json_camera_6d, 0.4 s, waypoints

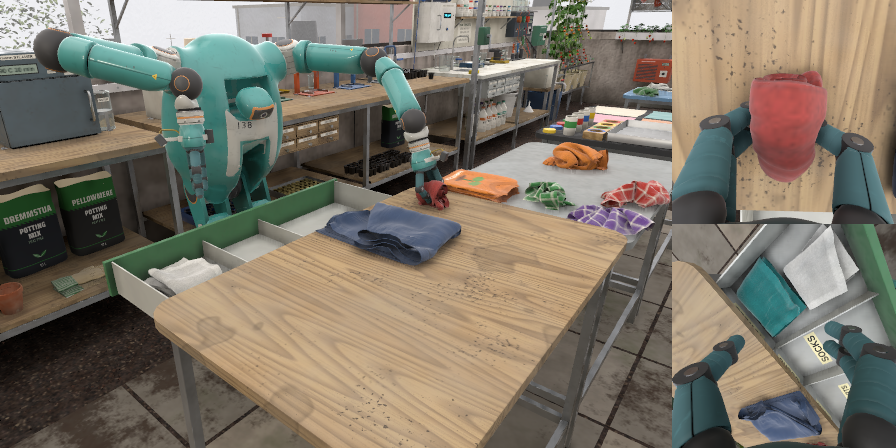R -320 -85 1126, 6 97 23, -26 -21 94, 89, tips 0 -54 146, 12 52 147, -12 53 146. L 287 -76 1431, 27 95 16, -65 30 -70, 16, tips 0 18 141, 12 -15 143, -12 -15 142. Base. Camera 1317, -1 -92 -39
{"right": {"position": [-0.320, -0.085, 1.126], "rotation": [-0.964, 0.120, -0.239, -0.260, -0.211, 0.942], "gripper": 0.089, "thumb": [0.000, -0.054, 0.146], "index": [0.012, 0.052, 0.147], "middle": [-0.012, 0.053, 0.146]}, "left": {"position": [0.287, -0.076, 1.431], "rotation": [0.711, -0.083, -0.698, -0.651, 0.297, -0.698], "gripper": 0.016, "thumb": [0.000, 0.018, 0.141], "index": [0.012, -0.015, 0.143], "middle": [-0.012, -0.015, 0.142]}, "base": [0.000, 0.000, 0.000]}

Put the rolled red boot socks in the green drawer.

{"right": {"position": [-0.320, -0.085, 1.126], "rotation": [-0.964, 0.120, -0.239, -0.260, -0.211, 0.942], "gripper": 0.089, "thumb": [0.000, -0.053, 0.146], "index": [0.012, 0.052, 0.147], "middle": [-0.012, 0.053, 0.146]}, "left": {"position": [0.287, -0.076, 1.431], "rotation": [0.711, -0.083, -0.698, -0.651, 0.297, -0.699], "gripper": 0.020, "thumb": [0.000, 0.023, 0.144], "index": [0.012, -0.013, 0.145], "middle": [-0.012, -0.016, 0.146]}, "base": [0.000, 0.000, 0.000]}
